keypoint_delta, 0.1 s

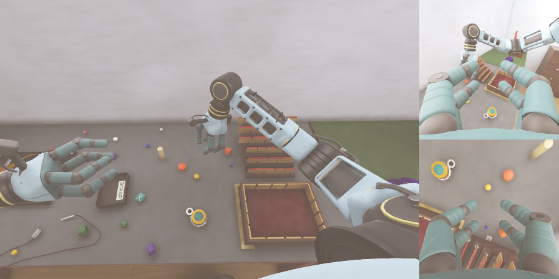R -8 513 409, -23 97 -11, -42 1 91, 32, tips 19 -24 131, 19 24 131, -19 24 131, -19 -24 131. L -202 313 214, 90 7 43, 44 -12 -89, 32, tips 19 24 131, 19 -24 131, -19 -24 131, -19 24 131. Base. Head -23 50. Camera 688, 0 76 65, 100 0 0

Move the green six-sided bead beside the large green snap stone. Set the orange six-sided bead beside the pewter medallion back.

R500500499498499505502499497t500501500i500500501m500499501r500501501 L500500499502499497498500505t500500500i500499500m500499500r500501500 B506466501
